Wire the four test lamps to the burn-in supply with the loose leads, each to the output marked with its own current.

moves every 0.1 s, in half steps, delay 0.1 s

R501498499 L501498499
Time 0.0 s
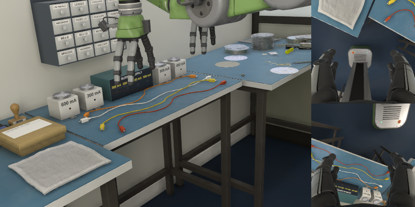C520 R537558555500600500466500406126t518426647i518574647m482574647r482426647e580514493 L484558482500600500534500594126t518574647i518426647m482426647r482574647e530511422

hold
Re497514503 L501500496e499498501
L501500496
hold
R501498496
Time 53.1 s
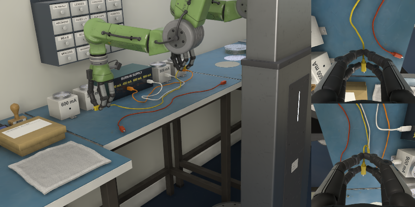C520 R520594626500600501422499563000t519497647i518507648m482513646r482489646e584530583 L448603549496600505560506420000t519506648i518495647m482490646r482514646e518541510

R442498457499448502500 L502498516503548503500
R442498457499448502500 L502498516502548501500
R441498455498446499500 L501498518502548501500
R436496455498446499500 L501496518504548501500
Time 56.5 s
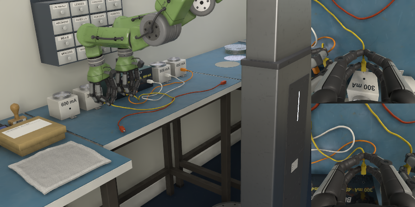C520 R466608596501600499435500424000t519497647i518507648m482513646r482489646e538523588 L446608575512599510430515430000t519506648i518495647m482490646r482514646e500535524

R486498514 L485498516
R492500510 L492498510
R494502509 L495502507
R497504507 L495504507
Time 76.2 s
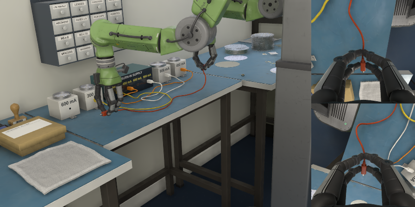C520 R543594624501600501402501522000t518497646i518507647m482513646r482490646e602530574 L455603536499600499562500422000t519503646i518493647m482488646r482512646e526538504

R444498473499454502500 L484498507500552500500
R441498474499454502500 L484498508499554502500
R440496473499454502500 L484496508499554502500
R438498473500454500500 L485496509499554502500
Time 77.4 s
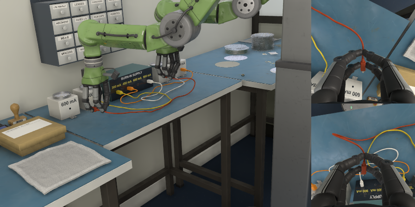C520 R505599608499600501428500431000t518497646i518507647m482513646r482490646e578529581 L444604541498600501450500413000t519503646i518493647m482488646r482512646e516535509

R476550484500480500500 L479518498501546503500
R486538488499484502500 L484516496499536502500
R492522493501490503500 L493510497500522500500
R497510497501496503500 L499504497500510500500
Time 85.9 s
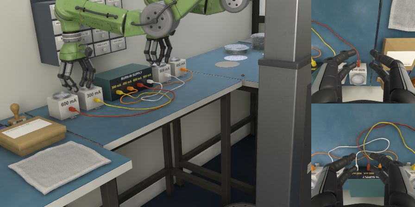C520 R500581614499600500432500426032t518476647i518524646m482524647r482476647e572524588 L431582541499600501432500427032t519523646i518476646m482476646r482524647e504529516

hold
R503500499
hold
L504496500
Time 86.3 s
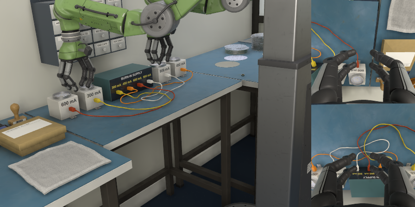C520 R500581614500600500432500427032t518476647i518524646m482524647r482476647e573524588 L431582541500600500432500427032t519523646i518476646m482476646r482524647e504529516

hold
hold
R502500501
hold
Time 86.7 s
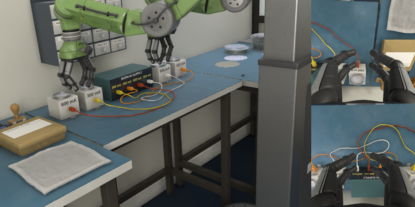C520 R500581614500600500432500427032t518476647i518524646m482524647r482476647e573524588 L431581541500600500432500427032t519523646i518476646m482476646r482524647e504529516

hold
hold
hold
hold
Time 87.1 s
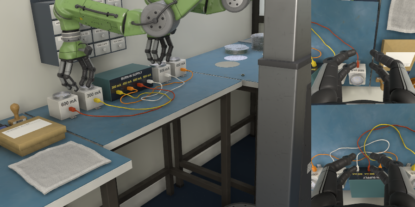C520 R500581614500600500432500427032t518476647i518524646m482524647r482476647e573524588 L431581541500600500432500427032t519523646i518476646m482476646r482524647e504529516

hold
hold
hold
hold
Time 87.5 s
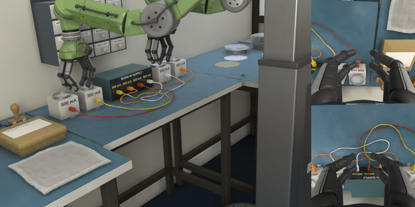C520 R500581614500600500432500427032t518476647i518524646m482524647r482476647e573524588 L431581541500600500432500427032t519523646i518476646m482476646r482524647e504529516

hold
hold
hold
hold
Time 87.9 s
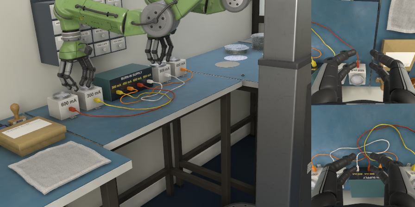C520 R500581614500600500432500427032t518476647i518524646m482524647r482476647e573524588 L431581541500600500432500427032t519523646i518476646m482476646r482524647e504529516

done
